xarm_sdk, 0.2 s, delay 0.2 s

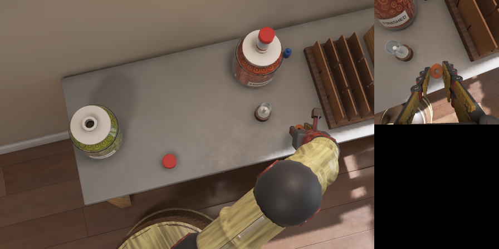R 208 -562 91, 34 -23 -91, -56 -83 1, 27. Camera 96 -102 1486, 21 -12 -97, -49 -87 0
arm.set_servo_cartesian([208.3, -561.7, 90.8, 179.7, -24.0, -33.6])
arm.set_gripper_position(177)

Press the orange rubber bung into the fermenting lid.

arm.set_servo_cartesian([251.7, -483.1, 145.0, 179.7, -23.7, -25.6])
arm.set_gripper_position(2)
